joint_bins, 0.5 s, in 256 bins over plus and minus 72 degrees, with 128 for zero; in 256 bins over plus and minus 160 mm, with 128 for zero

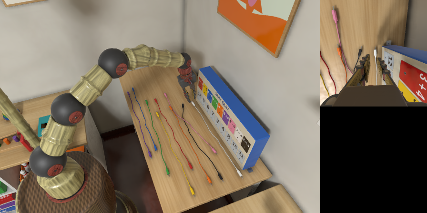R joints -14 41 16 63 -7 48 -62, 805 168 83, 20 -4 -98, 97 -17 20, 24. Torso joints 72. Camera 242 -584 989, 29 62 -72, 88 -48 -6

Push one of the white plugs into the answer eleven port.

127 134 127 123 128 129 129 46 128
